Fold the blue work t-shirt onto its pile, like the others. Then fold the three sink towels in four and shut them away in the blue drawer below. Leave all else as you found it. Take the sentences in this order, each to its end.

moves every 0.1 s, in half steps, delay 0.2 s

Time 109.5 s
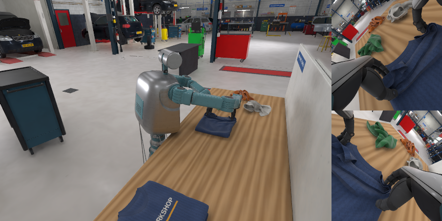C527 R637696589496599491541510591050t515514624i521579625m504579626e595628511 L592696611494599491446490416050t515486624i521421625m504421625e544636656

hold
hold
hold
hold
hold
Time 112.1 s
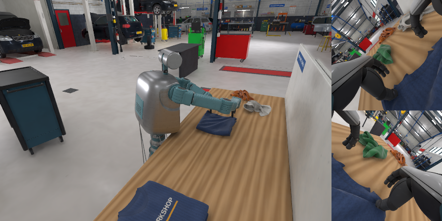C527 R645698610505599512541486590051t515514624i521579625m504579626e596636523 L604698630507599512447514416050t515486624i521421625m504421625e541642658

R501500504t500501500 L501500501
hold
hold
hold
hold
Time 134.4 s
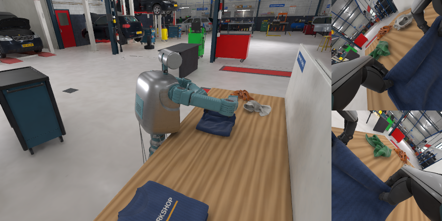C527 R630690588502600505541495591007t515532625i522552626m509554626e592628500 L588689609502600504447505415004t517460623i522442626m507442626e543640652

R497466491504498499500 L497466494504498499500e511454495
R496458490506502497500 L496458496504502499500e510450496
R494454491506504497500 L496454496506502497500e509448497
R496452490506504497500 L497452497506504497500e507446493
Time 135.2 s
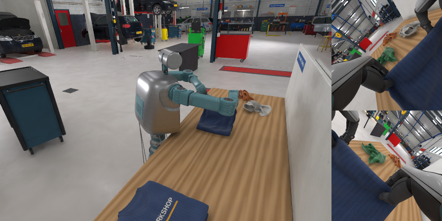C527 R629673585506599512541487590007t515532625i522553626m509554626e589622491 L587672608507599511446513417004t517460623i522442626m507442626e547619650

R496452493507504499500i496473485 L499454501506504497500e497454497
R497454494507504499500 L499454501507504496500e496454499
R497456494506504497500 L501454501507504496500e496458496
R499452496507504496500 L503452503507504496500e494462497
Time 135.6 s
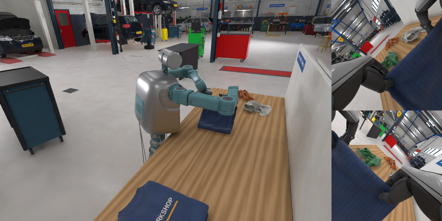C527 R628663584508598516544482588007t515532625i522553626m509554626e587619488 L587662608510598515444518419004t517460623i522442626m507442626e547609649

R497452497507506496500 L501452504506506494500e491458503
R496452499509506494500 L500452506506506494500e490458504
R496452499509506494500 L500452508507506496500e490460501
R496450499509506494500 L501450510509506494500e490462504
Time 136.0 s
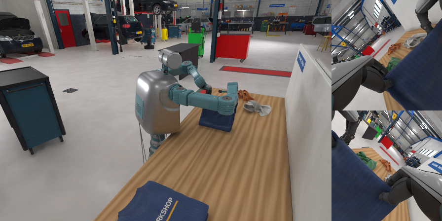C527 R628653583512597521547476585007t515532625i522553626m509554626e585617485 L587652609515597519442524422003t517460623i522442626m507442626e545601649

R496450501507506496500 L503452511509506494500e487464507
R496450501509506494500 L501452513509506494500e487466507
R496452501509508494500 L501452513507508493500e486466508
R496454504509508494500 L503454514507508493500e480458514
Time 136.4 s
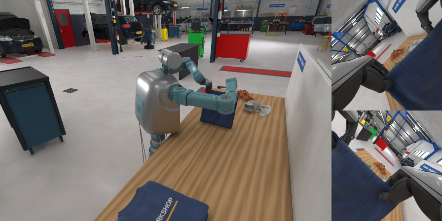C527 R627642584516595526549469581007t515532625i522553626m509554626e584614484 L588642612519595524439531427003t517460623i522441626m507442626e542593650

R494454506509508494500 L504456516507508493500e476450507
R494458506509508494500t506541480 L504458518507508493500e476456512
R494460506507510496500 L502460520507510493500i498526487
R494464508507510496500 L504464521506510494500
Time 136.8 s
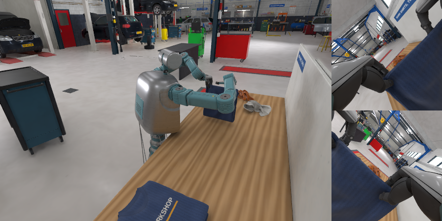C527 R626633585522593531553462576007t514532625i522553626m510555627e583612483 L589632615526593527437538432003t517460623i522441626m507442626e538584653

R494466508506510494500 L507466524504510496500e474470525
R493468510504512496500 L509468527504512496500e467460523
R493470513504514496500 L508470531504514496500e461458526
R493472518504516496500 L509472536504516496500e460464533
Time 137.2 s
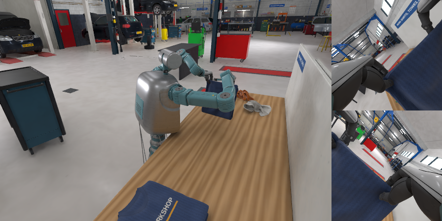C527 R625625587527591533558458570006t514532625i522553626m510555627e584610485 L591625620532591528433542439003t517460623i520441626m507442626e532577658

R493476521504516496500m495484491 L511476540504516496500e464478540
R494478520503514497500 L512480538503514497500e471490542
R494484517501512499500 L509484533503512497500
R496488513501510499500 L507488524501510499500
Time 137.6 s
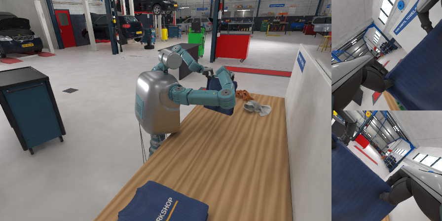C527 R624620591533589532564454562006t513532625i522553626m510555627e587608489 L593620628537589527428546448003t517460623i520441626m507442626e525572666

R496492510501508499500 L505492517501506499500
R499496504501504499500
Rt507541480 L500498503500502500500
L500498500
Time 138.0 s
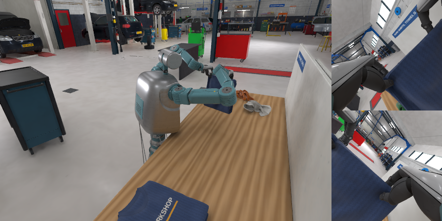C527 R623618593536588530567453557006t513533624i522553626m510555627e588606493 L594618631539588526426547452003t517460623i520441626m507442626e522572670

hold
hold
hold
hold
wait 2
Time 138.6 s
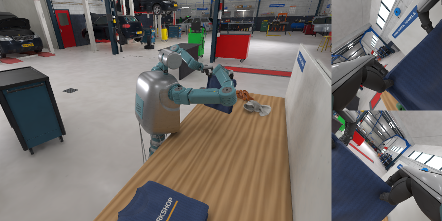C527 R623618593536588531567453557006t513533624i522553626m510555627e588606493 L594618631539588525425547453003t517460623i520441626m507442626e522572671

B498499500
B490497500
R499498499 B477494500
B463490500
B452486500
B447485501
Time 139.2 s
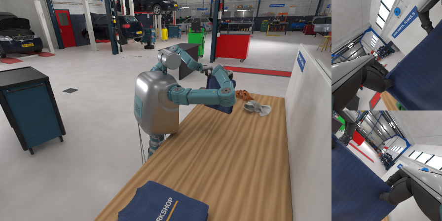C527 R618618589535589530567453558006t513533624i522553626m510555627e581606487 L590618627539589525425546453003t517460623i520441626m507442626e515572664

L499500499 B447485501
B451486500
B459488500
B470492500
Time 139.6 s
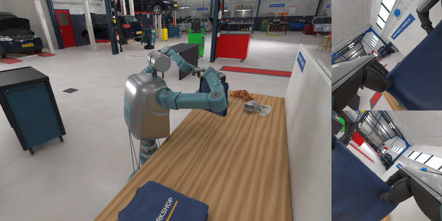C527 R599618573536588531567453557006t513533624i522553626m510555627e562606471 L570618611539588525425547453003t517460623i520441626m507442626e496572649

B484496500
B495497499
B497495494
B492489485
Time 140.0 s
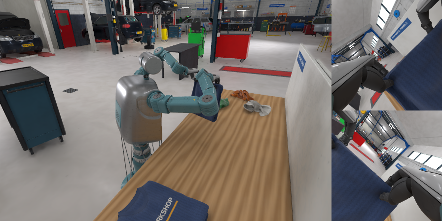C527 R589618565536588531567453557006t513533624i522553626m510555627e555606464 L561618603540588525425547453003t517460623i520441626m507442626e489572642

B485483477
B480477470
B475472464
B470467458
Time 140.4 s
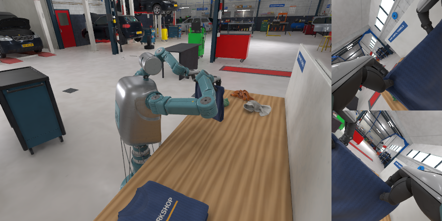C527 R589618550537588529570453554006t513533624i522553626m510555627e547606449 L563618590541588523423547457003t518460623i520441626m507442626e493572631

B466463452
B463459446
B460456442
Ri496473486 B457454439
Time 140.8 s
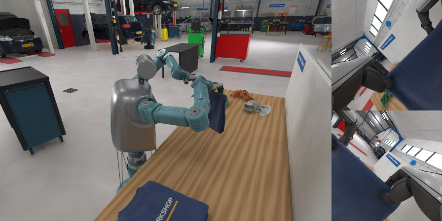C527 R582618511541588523577453544006t512533624i522552626m510555627e525606414 L561618554543588517418547468003t518460623i520441626m507442626e498572602

B455453436
B454451434
B453450433
B453450433
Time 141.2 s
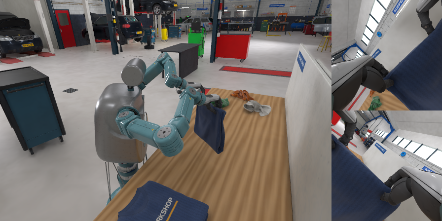C527 R562618459544588515584453528006t510533624i522552626m510555627e487606374 L550618505546588508413547485003t518460623i520441626m507443626e498572564

B453451433
B454452435
B456453438
B459455441
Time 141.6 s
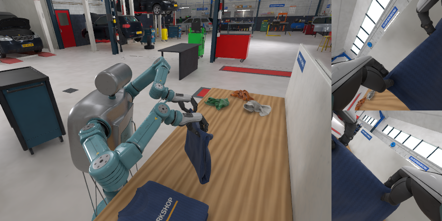C527 R530618408547588506588453510005t509533624i522551626m510555627e439606341 L528618455547588499412547503003t519460623i520441626m507443626e489572524

B462459445
B466463450
B470466455
B474470461
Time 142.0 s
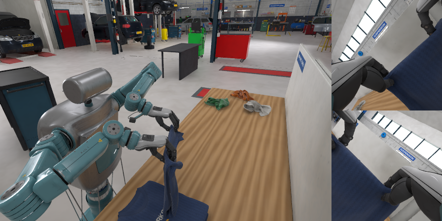C527 R494618370547588497588453494005t508533624i522551626m510555627e395606322 L501618417546588490414547519002t519460623i520441626m507443626e476572493

B478475468
B483481475
B488486482
B493492489
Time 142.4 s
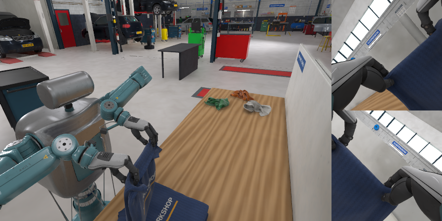C527 R468618350546588492587453484005t508533624i522550625m510555627e367606314 L480618396544588485416547529002t520460623i520441626m507443626e465572476

hold
hold
L503500503
hold
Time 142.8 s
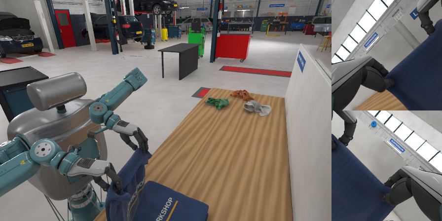C527 R462618345546588490586453481005t508533624i522550625m510555627e362606313 L475618391544588484417547531002t520460623i520441626m507443626e463572473

hold
L500500500
hold
R500500500
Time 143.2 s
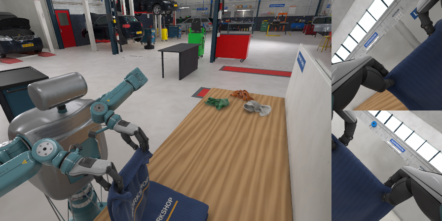C527 R462618346546588490586453481005t508533624i522550625m510555627e362606313 L475618392544588484417547531002t520460623i520441626m507443626e463572473

hold
hold
hold
hold
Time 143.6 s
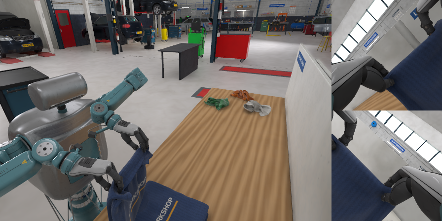C527 R462618346546588490586453481005t508533624i522550625m510555627e362606313 L476618391544588484417547531002t520460623i520441626m507443626e463572473

hold
hold
hold
hold
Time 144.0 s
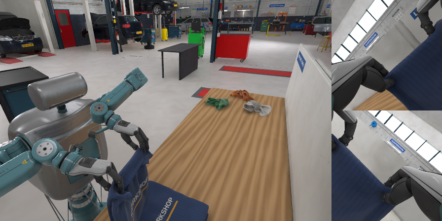C527 R462618346546588490586453481005t508533624i522550625m510555627e362606313 L476618391544588484417547531002t520460623i520441626m507443626e463572473

hold
hold
hold
hold
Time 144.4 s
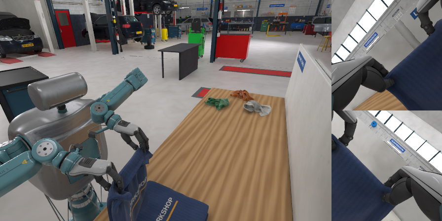C527 R462618346546588490586453481005t508533624i522550625m510555627e362606313 L476618391544588484417547531002t520460623i520441626m507443626e463572473

hold
hold
hold
hold
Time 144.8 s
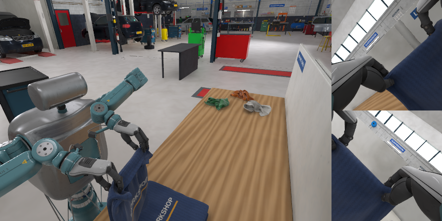C527 R462618346546588490586453481005t508533624i522550625m510555627e362606313 L476618391544588484417547531002t520460623i520441626m507443626e463572473

hold
hold
hold
R506500500 L508500500
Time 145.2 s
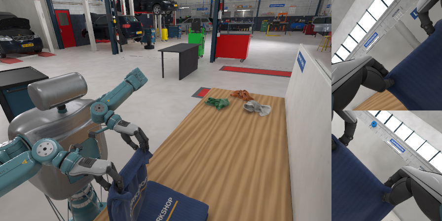C527 R462618346546588490586453481005t508533624i522550625m510555627e362606313 L476618391544588484417547531002t520460623i520441626m507443626e463572473

R514500500500502500500 L520500500
R525500500 L531500501500502500500
R534500501500504500500 L541500502500504500500
R540500501500506500500 L548500501500504500500
R542500501 L552502500500504500500
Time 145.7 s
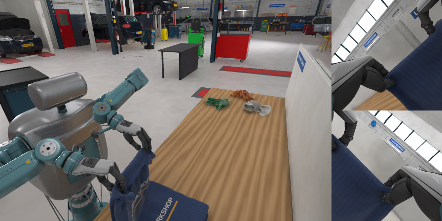C527 R466618346546588490586453480005t508533624i522550625m510555627e367606314 L480618391544588483418547532002t520460623i520441626m507443626e465574475

R544500499500504500500 L555500500499506499500
R544500499500506500500 L554502498500506500500e512512521
R544500499499506499500 L555502497500506500500e510510516
R542502498499504499500 L555500497
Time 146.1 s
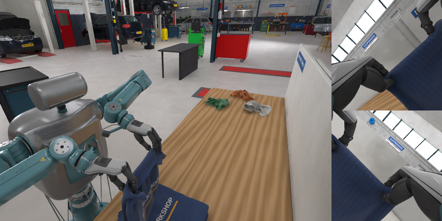C527 R475618346545589488585453477005t508533624i522550625m510555627e375605316 L491618391543588481419547535002t520459623i520441626m507443626e469577480

R544502497500504500500 L555500497499504499500
R544502497500506500500 L554502495500506500500
R543502495 L554504495
R543502495499504499500e532494519 L554502495499504499500
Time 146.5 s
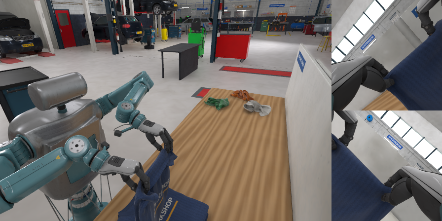C527 R485619345545588487584453474005t507533624i521550625m510555627e383605320 L502618390542588480420547538002t520459623i520441626m507443626e471581482

R543502492499504499500e529492519 L552502494499504499500
R544500494500504500500 L552502494500504500500
R543504492500504500500 L551504492500504500500
R543506492500504500500 L552508491500504500500e506514494
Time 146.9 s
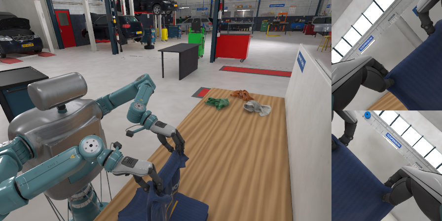C527 R494619344544588485583453471004t507533624i521550625m510555627e390604324 L513619388541588479421547540002t520459623i520441626m507443626e473584482

R543508492499504499500 L552510491499504499500e504512490
R543510492499504499500 L552510491499504499500
R544512491500504500500 L551512490
R543514489500504500500 L551514490500504500500
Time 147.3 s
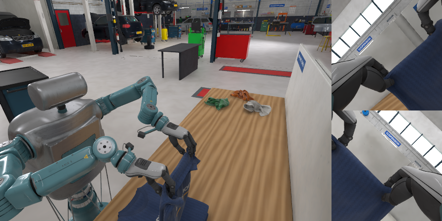C527 R503621343544588483583453468004t507533624i521550625m510555627e397605329 L523621386541588477422547543002t520459623i520441626m507443626e474587480

R543516489 L551516490
R541516488499502499500 L550516488500504497500
R537514489499504499500 L544514488
R530512491 L537514492500502500500
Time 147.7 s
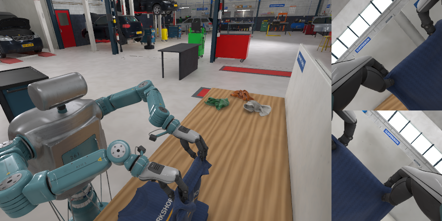C527 R513624341543588482582453466004t507533624i521549625m510555627e404607335 L534624383540589476423546545002t520459623i520441626m507443626e475592476

R523508492 L527510493
R516506493 L520506495
R507502496500500500500
L504502501
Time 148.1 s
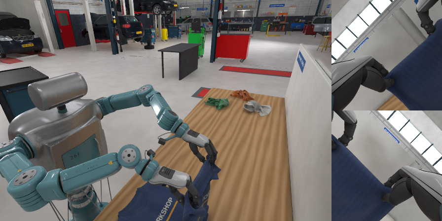C527 R519626339543588481581453465004t507533624i521549625m510555627e408608339 L540626381540589476424546546002t521459623i520441626m507443626e476596472

hold
L501500501
hold
hold
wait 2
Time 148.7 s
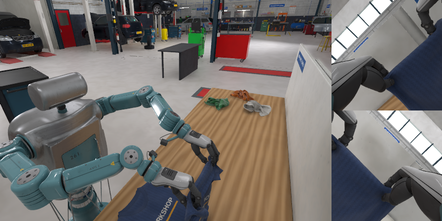C527 R519627339543588481581453465004t507533624i521549625m510555627e408608339 L541627381540589476424547546002t521459623i520441626m507443626e476596472

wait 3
R503496500 L504494504499502499500
R507490502 L508490506
R510484504 L513484507
R511480506 L515480507
R513480507 L517480509
R513480504 L514482509e496490499
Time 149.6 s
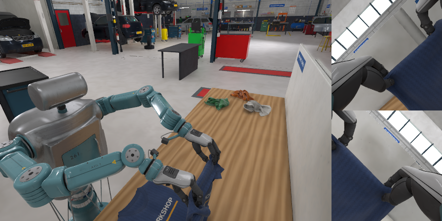C527 R521625340543588481581453465004t507533624i521549625m510555627e410607342 L543624382540588475425547546002t521459623i520441626m507443626e476596473

R510484504 L511484509
R506488503 L508488506
L506496503
hold
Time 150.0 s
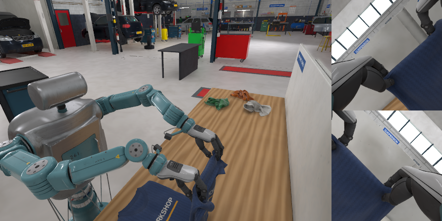C527 R524621341543588481581453465004t507533624i521549625m510555627e412605346 L546621383540588475425547546002t521459623i520441626m507443626e475594472

hold
hold
hold
hold
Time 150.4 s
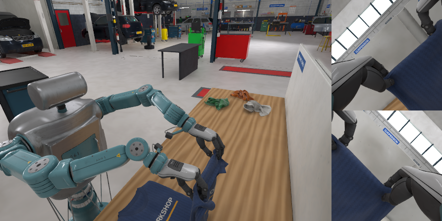C527 R524621341543588481581453465004t507533624i521549625m510555627e413605346 L546621384540588475425547546002t521459623i520441626m507443626e475594472

hold
hold
R500498497500502500500
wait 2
Rm495483491
hold
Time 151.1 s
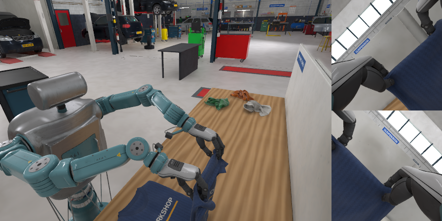C527 R524621341543588481581453464004t507533624i521549625m510555627e413605347 L546621384540588475425547546002t521459623i520441626m507443626e475594472

hold
Ri497475486m498482490
hold
Rt514541480
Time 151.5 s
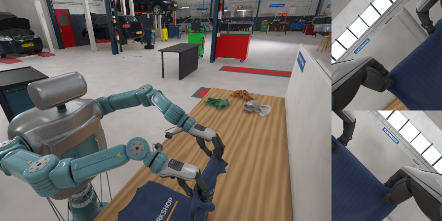C527 R524621341543588481581453464005t506533624i521549625m506556627e413605347 L546621384540588475425547546002t521459623i520441626m507443626e475594472

Rt514542480i497475486
hold
hold
hold
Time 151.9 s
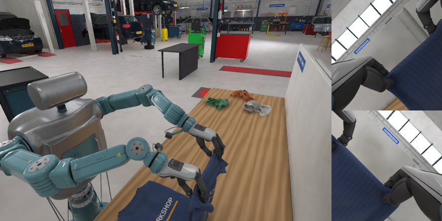C527 R524621341543588481581453464005t505532624i521549625m502555627e413605347 L546621383540588475425547546002t521459623i520441626m507443626e475594472

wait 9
R496508499500502500500 L504506499501502499500
R494516500499506499500 L509514497501506499500
R493524498500510500500 L510524496501508499500
R492528500500512500500 L510530496500510500500
R490530501500510500500 L506532497500508500500
R489532503e492508486 L499532501500504500500
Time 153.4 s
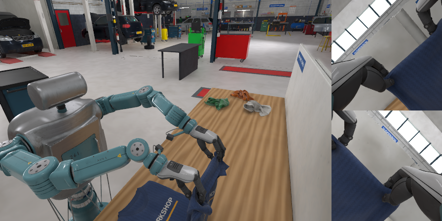C527 R523624341542588479579453460005t505532624i521549625m502555627e413607346 L547624382539588474428547550002t521459623i520441626m507444626e476598472

R480530508 L484530510
R471526514 L473528518e508496537
R466520516 L467518521e506492538
R463516516 L466514519e505496537
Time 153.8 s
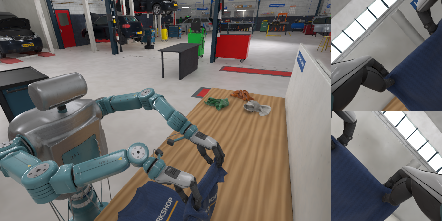C527 R520631342541588477577453458005t505532624i521549625m502555626e410609342 L546631383538588472429547552002t521459623i520441626m507444626e478599476

R464514515499498499500 L466514519499498499500e505496534
R464514515 L464514521
R464516515499498499500 L464514521499498499500
R464512515 L464512521
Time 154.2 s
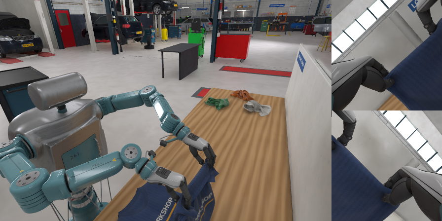C527 R513634346542588477577452458005t505532624i521549625m502555627e406611336 L538634387539588472429548551002t521459623i520441626m507444626e479599483

R464514515500498500500 L464514521500498500500
R466516516500498500500 L466516519501498499500
R466518516500498500500e481502483 L466518519
R466518516500498500500 L466518519499498499500
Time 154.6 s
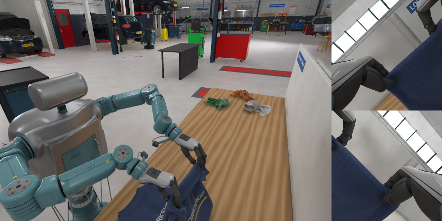C527 R506637349544587477577451459005t505532624i521549625m502555627e402613332 L530637391540587472429549551002t521459623i520441626m507444626e480599489

R466516514 L466518519
R467520515500498500500 L467520518500498500500
R469522514499498499500 L469520516500496500500e500500514
R469522514499498499500 L469522516499496499500
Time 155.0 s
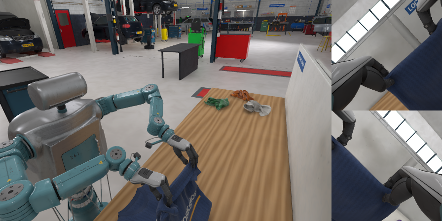C527 R499641353545587477577450460005t505532624i521549625m502555627e399614329 L523641394541587472429550550002t521459623i520441626m507444626e480601493

R469524514499498499500 L470522518
R469526514499498499500 L470526518499498499500
R471528514 L470528518499498496500
R470526512499500499500 L469528516
